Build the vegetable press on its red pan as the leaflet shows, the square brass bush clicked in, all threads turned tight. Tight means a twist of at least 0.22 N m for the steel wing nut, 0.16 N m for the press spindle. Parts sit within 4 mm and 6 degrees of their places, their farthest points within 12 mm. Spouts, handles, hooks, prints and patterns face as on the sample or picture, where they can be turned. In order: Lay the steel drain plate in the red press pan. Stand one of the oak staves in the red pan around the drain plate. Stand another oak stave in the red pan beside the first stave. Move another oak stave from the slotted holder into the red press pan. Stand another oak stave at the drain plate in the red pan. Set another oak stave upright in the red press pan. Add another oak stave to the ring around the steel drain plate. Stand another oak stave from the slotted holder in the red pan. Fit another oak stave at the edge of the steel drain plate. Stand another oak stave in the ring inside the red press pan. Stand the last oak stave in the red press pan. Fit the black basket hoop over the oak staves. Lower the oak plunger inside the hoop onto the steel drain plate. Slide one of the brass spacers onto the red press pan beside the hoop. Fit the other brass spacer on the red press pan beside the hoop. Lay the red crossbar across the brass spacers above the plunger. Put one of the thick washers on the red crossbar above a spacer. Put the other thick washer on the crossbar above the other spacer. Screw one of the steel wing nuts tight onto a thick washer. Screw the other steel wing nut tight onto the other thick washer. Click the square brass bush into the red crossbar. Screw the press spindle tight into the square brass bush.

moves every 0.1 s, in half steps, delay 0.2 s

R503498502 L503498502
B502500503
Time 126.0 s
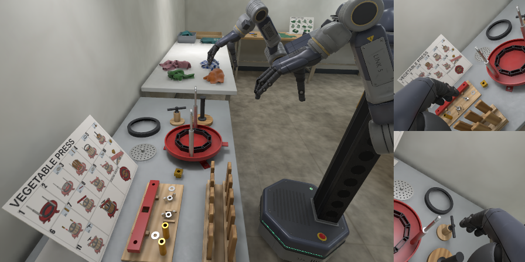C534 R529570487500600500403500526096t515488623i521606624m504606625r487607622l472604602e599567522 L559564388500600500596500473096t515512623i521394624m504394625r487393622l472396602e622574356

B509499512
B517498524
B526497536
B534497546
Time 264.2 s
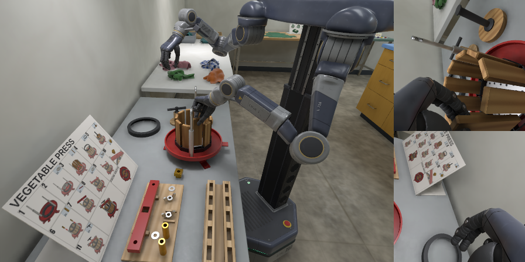C534 R470580508500600500425500434027t515526625i524568626m506568625r490541566l479539560e536569571 L503617440455588488525500403007t515465624i524443625m507443626r490457556l478458551e581597369

L503522499
L503522499
L503520499502502501500
L504518498
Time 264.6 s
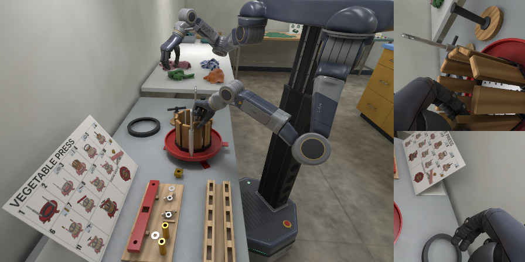C534 R470580508500600500425500434027t515526625i524568626m506568625r490541566l479539560e536569571 L503622440454588488525500403007t515465624i524443625m507443626r490457556l478458551e584599370

L502516497500504500500
L502510497t504479492
hold
hold
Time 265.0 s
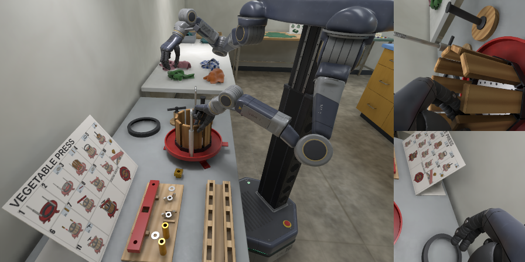C534 R470580508500600500425500434027t515526625i524568626m506568625r490541566l479539560e536569571 L503626440454588490523500403007t515465624i524443625m507443626r490457556l478458551e586600371

hold
R495516504t500501500i500499500 Lt501489497i499505498m499505498
R485536509 Lt499500500i500501500m500501500
R472558513 L502496501t500502500i500499500m500498500
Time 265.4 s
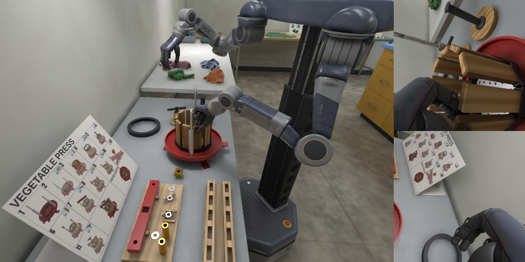C534 R470580508500600500425500433027t515526625i524568626m506568625r490541566l479539560e536569571 L503626440454588490523500403007t516465624i524443626m507444626r490457556l478458551e586600371

R465576517499500502500e515540484 Lt500502500i500497500m500497500
R458586516498500503500e515540481 L503496499t500503500i500496500m500496500
R457588515497500505500e513542477 L504492498t500507500i500492500m500492500r500501502l500501501
R456590512494500508500e513548473 L504478498t500505500r501503503l501502505
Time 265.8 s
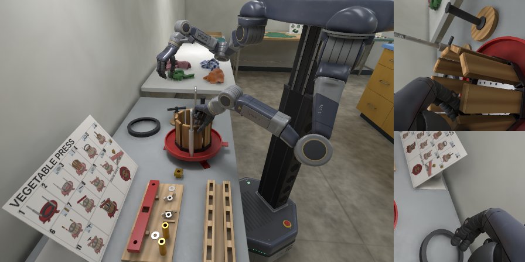C534 R463594512500600499425499434026t515527625i524567626m506568625r490541566l479539560e539576569 L503626440454588490522500403012t515468625i524441626m506441626r490457556l478458551e586600371

R458592509493500510500e516550468 L504464498t500502499r500502506l500501503
R463594509490500512500e521552464 L506458494501496498500r500501504l501502505
R469596511488500514500e525552462 L513460487504494498500l500501504
R475594512488502514500e525548459 L526466472504488498500m500500499r500500502
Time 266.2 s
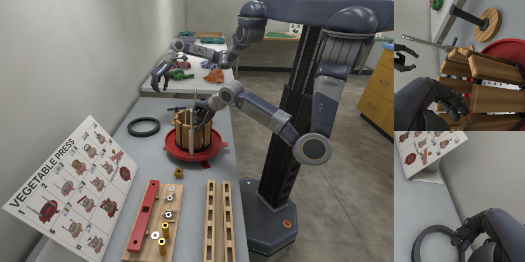C534 R452615514494600494426492433026t515527625i524567626m506568625r490541566l479539560e542586563 L503620439454588490523500403024t515472624i524434626m507434626r490460560l478459555e584598370

R478592512490502515500e519542460 L540470454505480496500r500500502l501501502
R481586514491500513500 L552472439508472496500r500500502l501500502
R484576513492500512500 L560474427511466495500r500500502
R488564511493500510500 L562476421510464492500r500500502e589516506
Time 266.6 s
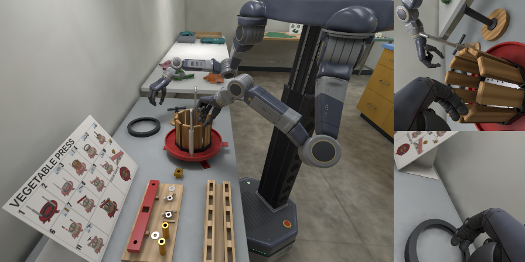C534 R446636516484598486427479435026t515527625i524567626m506568625r490541566l479539560e547596555 L509613432458590488534503406023t515472624i524434626m507434625r490460563l478461558e589599368

R489556509494500508500 L560478420510464492500r500500502e585510508
R492546509496500507500 L557480418510464492500e581508515
R494536506497500505500 L556480415510464492500
R497524505 L553478413511466491500
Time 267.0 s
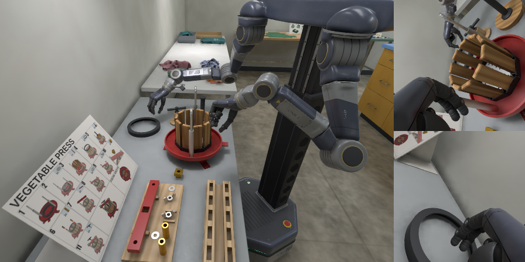C534 R442650519478596480428471437026t515527625i524567626m506568625r490541566l479539560e547601548 L522608415465593485558509419023t515472624i524434626m507434625r490460565l479461560e609603370

R499516502499500502500 L551478412511464491500
L547476411510464492500
L543474409510464492500
R502498501 L541474409510464492500
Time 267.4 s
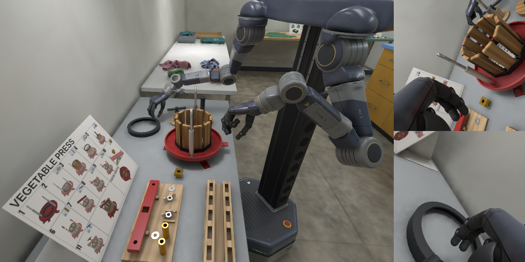C534 R441655520477595479429469437026t515527625i524567626m506568625r490541566l479539560e546603546 L534604396475596485578511438023t515472624i524434626m507434625r490460566l479461560e624603374

L538474410510464492500
L535470411510466492500
L533468409510466492500
L531466413510464492500e516464461
